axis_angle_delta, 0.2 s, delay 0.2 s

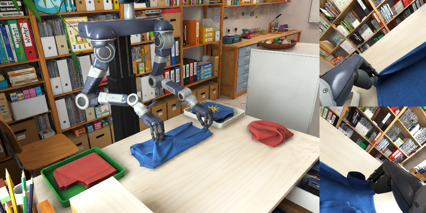R 462 -168 117, 37 -2 -93, 93 -3 37, 0, tips 15 38 124, 22 51 126, 4 51 126, -12 47 121, -28 49 109. L 479 168 59, 37 -1 -93, -93 1 -37, 0, tips 16 -35 124, 21 -49 125, 3 -46 125, -13 -47 122, -27 -49 109. Base. Camera 1251 -853 717, -70 61 -38, 67 74 -5

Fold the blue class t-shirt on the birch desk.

right position: -3.4 0.0 -1.7; rotation: 0.05 -0.97 0.24 5.4; thumb: 0.4 3.3 -1.6; index: -0.4 -2.0 -1.0; middle: 0.1 -0.9 -0.6; ring: 0.0 0.0 0.0; little: 0.0 0.0 0.0
left position: -1.7 0.1 -0.4; rotation: -0.04 -1.00 -0.02 5.1; thumb: 0.3 -3.0 -1.4; index: -0.2 1.9 -1.0; middle: 0.3 0.8 -0.5; little: 0.0 0.0 0.0
base: 0.0 0.0 0.0
